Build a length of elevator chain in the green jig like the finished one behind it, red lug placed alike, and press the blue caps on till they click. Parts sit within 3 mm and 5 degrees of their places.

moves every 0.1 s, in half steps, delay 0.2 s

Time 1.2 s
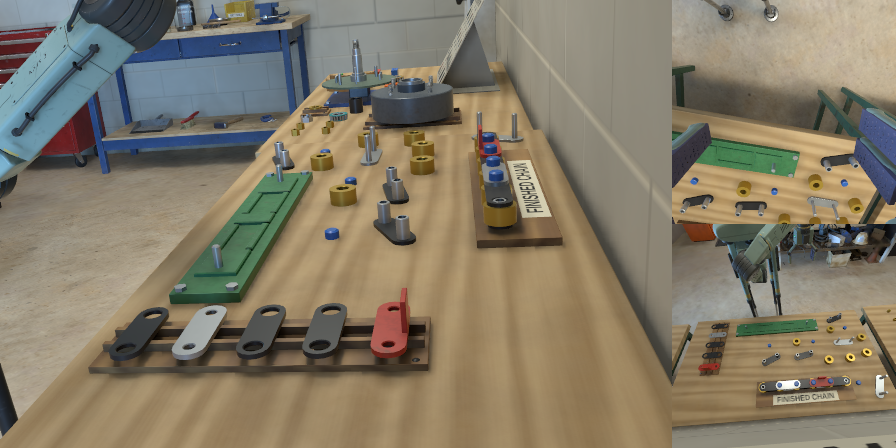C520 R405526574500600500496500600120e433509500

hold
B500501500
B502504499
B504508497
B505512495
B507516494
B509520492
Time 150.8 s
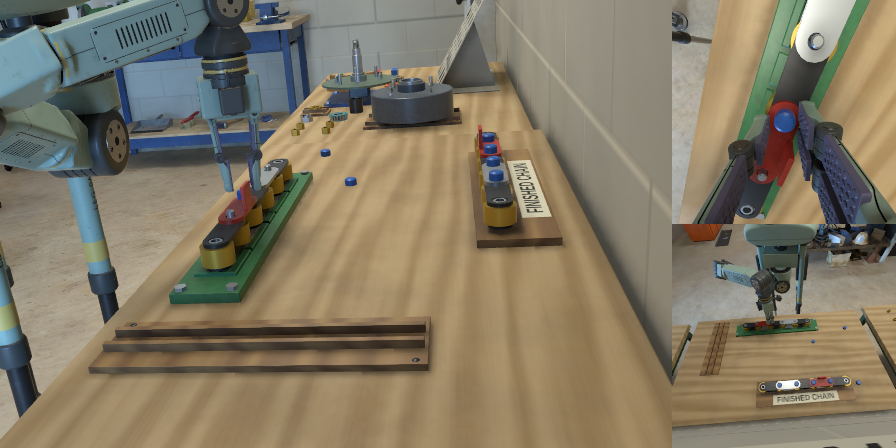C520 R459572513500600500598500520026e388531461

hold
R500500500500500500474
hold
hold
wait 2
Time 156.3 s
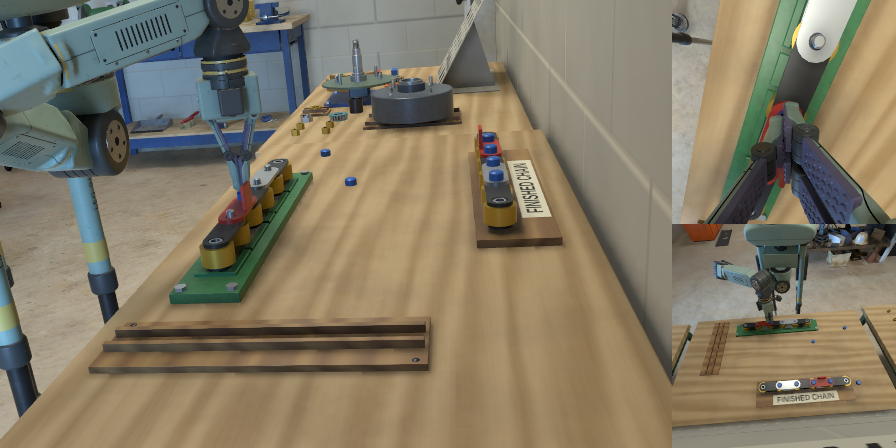C520 R459573512500600500598500519000e388532460

hold
R500500500500500500528
hold
hold
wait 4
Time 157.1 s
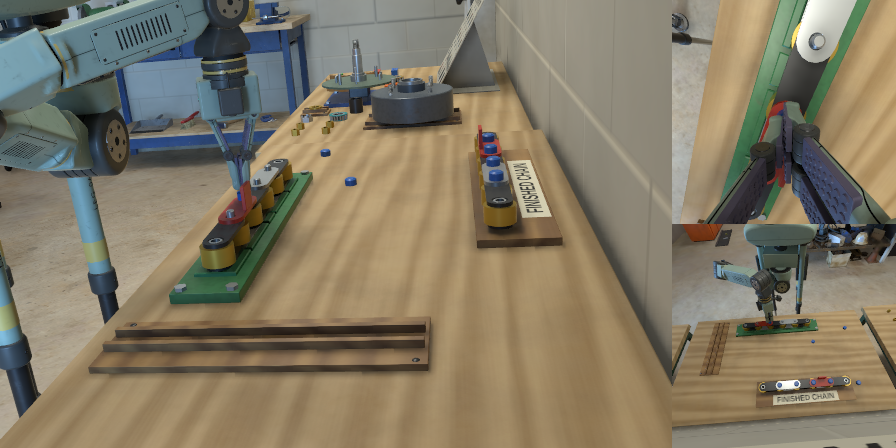C520 R459573512500600500598500519002e388532460

hold
hold
hold
R500502500
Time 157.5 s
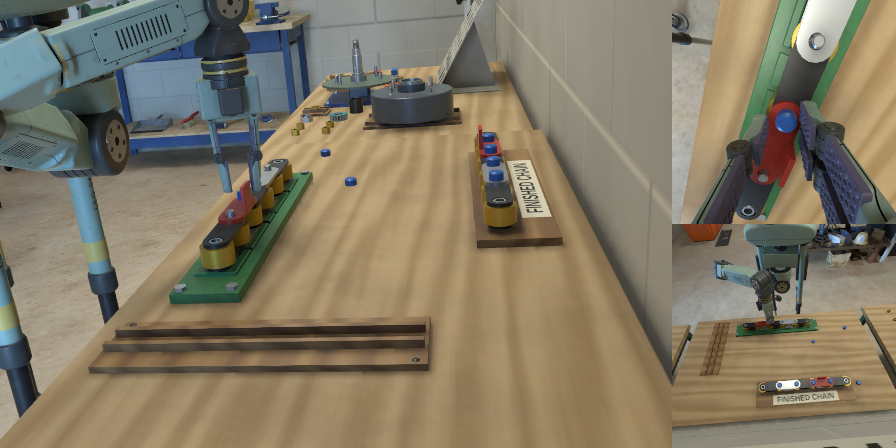C520 R459573512500600500598500519028e388532460

R502504500
R502508500
R502514500
R500516500
hold
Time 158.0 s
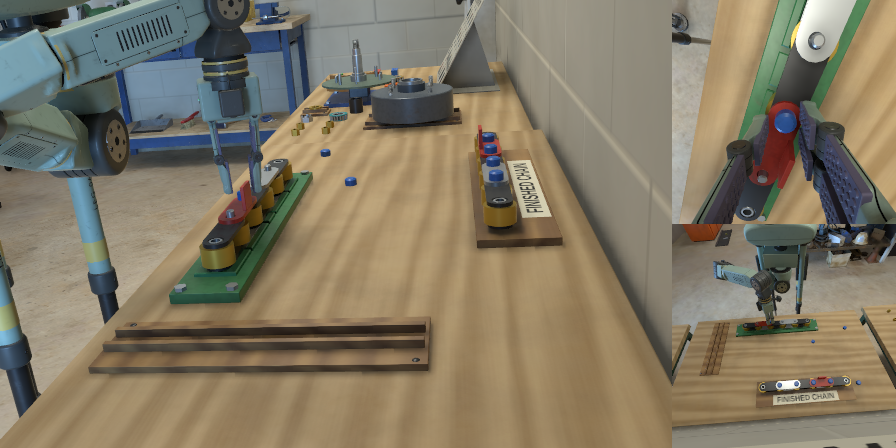C520 R459574512500600500598500519028e388532460

hold
hold
R500500500500500500472
hold
hold
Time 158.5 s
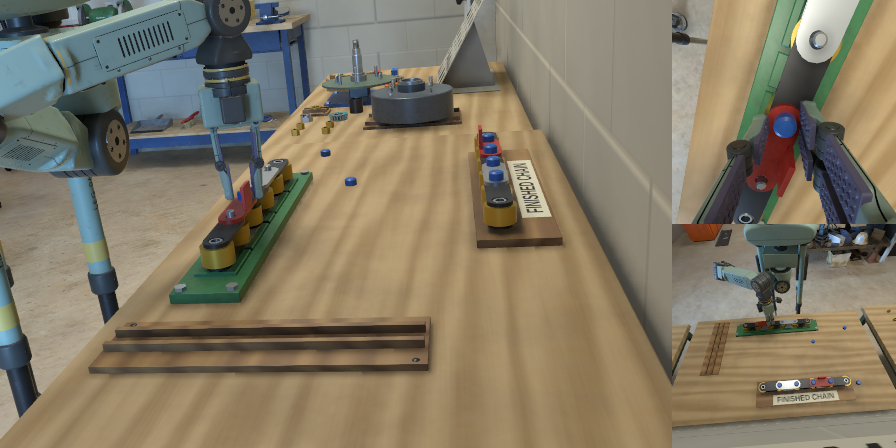C520 R459576512500600500598500519028e388533460

hold
hold
hold
hold
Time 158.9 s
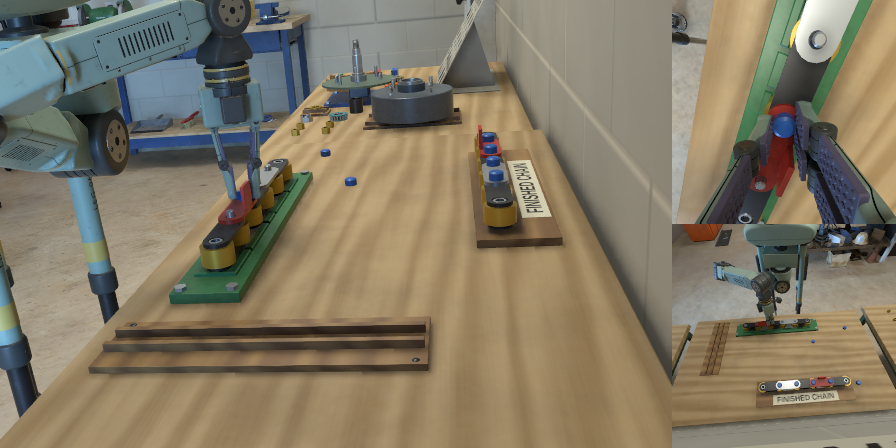C520 R459576512500600500598500519020e388533460

hold
hold
R498496500
hold
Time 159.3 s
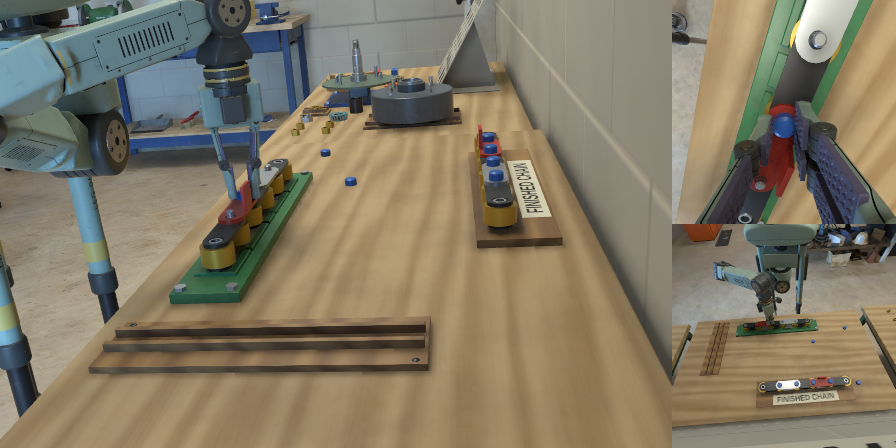C520 R459576512500600500598500519019e388533460

hold
R500496500500500500513
hold
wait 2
R500500500
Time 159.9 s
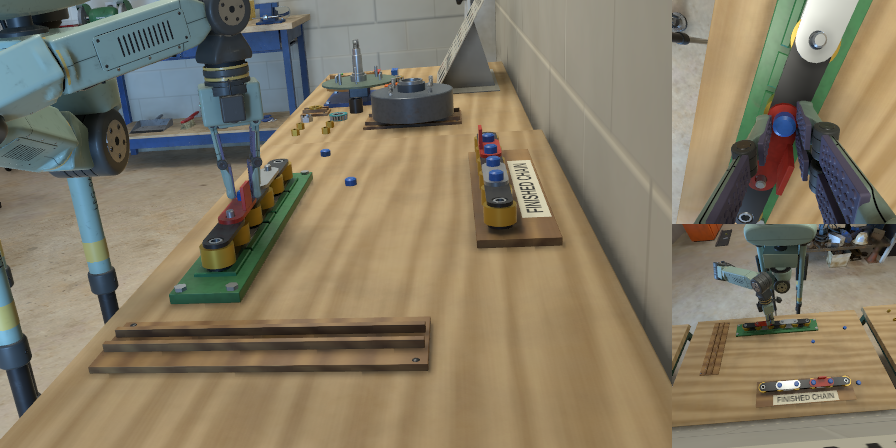C520 R459575512500600500598500519030e388533460

hold
R500496500
R500474500
R503452505
R521454530
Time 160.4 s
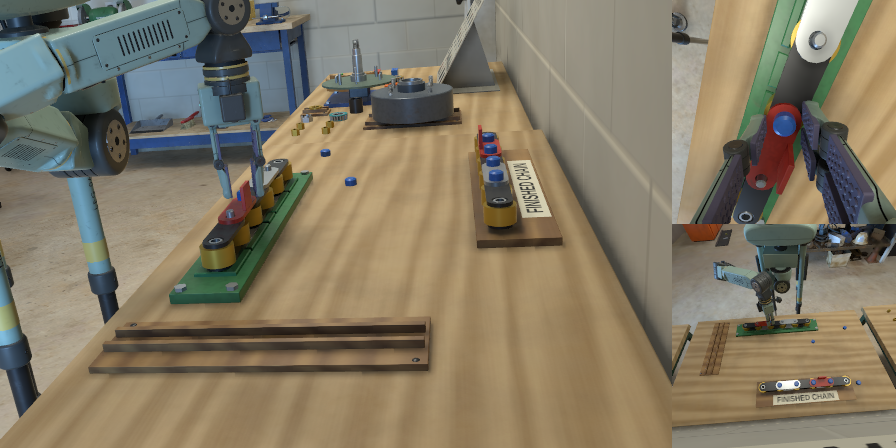C520 R459574512500600500598500519032e388532460

R539472559
R554500578
R559518583e605476520
R559528585e615498520
